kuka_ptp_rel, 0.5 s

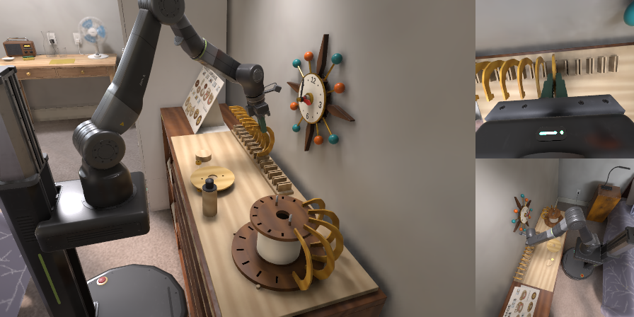R joints -21 39 81 -9 43 27, 638 131 181, 30 0 -95, 0 -100 0, 4. Torso joints 469. Base. Camera 196 -855 655, 28 82 -49, 95 -31 4

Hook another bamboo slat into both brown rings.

PTP_REL {A1 9.90, A2 -4.15, A3 2.74, A4 7.28, A5 -0.01, A6 -21.86}
GRIP(0.0)
